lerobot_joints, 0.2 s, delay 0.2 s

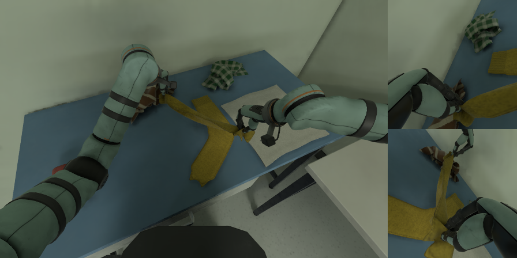R joints 58 69 -58 129 72 -70 64, 437 -150 931, 0 0 -100, 83 56 0, 0, tips 14 35 103, 18 47 105, 7 45 105. L joints 49 11 -14 92 48 -112 57, 592 102 932, 0 0 -100, -99 13 0, 0, tips 10 -37 104, 18 -38 104, 3 -42 106. Torso joints 250. Base. Head 0 48. Camera 133 -1 1365, 57 0 -82, 0 -100 0
{"right_j1.pos": 58.1, "right_j2.pos": 68.7, "right_j3.pos": -57.8, "right_j4.pos": 129.5, "right_j5.pos": 71.7, "right_j6.pos": -70.2, "right_j7.pos": 64.4, "right_grip.pos": 0, "right_thumb_x.pos": 14.4, "right_thumb_y.pos": 34.9, "right_thumb_z.pos": 103.0, "right_index_x.pos": 18.1, "right_index_y.pos": 46.7, "right_index_z.pos": 105.2, "right_middle_x.pos": 7.3, "right_middle_y.pos": 44.7, "right_middle_z.pos": 105.0, "left_j1.pos": 48.8, "left_j2.pos": 11.0, "left_j3.pos": -13.6, "left_j4.pos": 91.8, "left_j5.pos": 47.5, "left_j6.pos": -111.9, "left_j7.pos": 57.1, "left_grip.pos": 0, "left_thumb_x.pos": 10.4, "left_thumb_y.pos": -37.2, "left_thumb_z.pos": 103.8, "left_index_x.pos": 18.0, "left_index_y.pos": -37.6, "left_index_z.pos": 103.9, "left_middle_x.pos": 3.1, "left_middle_y.pos": -42.5, "left_middle_z.pos": 106.2, "t1.pos": 249.6, "forward.pos": 0.0, "left.pos": 0.0, "turn_left.pos": 0.0, "pan.pos": 0.0, "tilt.pos": 48.1}

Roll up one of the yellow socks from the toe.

{"right_j1.pos": 58.1, "right_j2.pos": 68.8, "right_j3.pos": -57.8, "right_j4.pos": 129.6, "right_j5.pos": 71.6, "right_j6.pos": -70.3, "right_j7.pos": 64.5, "right_grip.pos": 0, "right_thumb_x.pos": 18.4, "right_thumb_y.pos": 69.1, "right_thumb_z.pos": 80.8, "right_index_x.pos": 15.7, "right_index_y.pos": 21.5, "right_index_z.pos": 91.1, "right_middle_x.pos": 3.8, "right_middle_y.pos": 32.4, "right_middle_z.pos": 98.0, "left_j1.pos": 48.8, "left_j2.pos": 11.0, "left_j3.pos": -13.6, "left_j4.pos": 91.9, "left_j5.pos": 47.6, "left_j6.pos": -112.0, "left_j7.pos": 57.1, "left_grip.pos": 1, "left_thumb_x.pos": 19.0, "left_thumb_y.pos": -73.4, "left_thumb_z.pos": 78.5, "left_index_x.pos": 13.4, "left_index_y.pos": -14.0, "left_index_z.pos": 87.2, "left_middle_x.pos": 4.9, "left_middle_y.pos": -27.5, "left_middle_z.pos": 96.5, "t1.pos": 249.7, "forward.pos": 0.8, "left.pos": -5.6, "turn_left.pos": -0.8, "pan.pos": -0.1, "tilt.pos": 48.1}
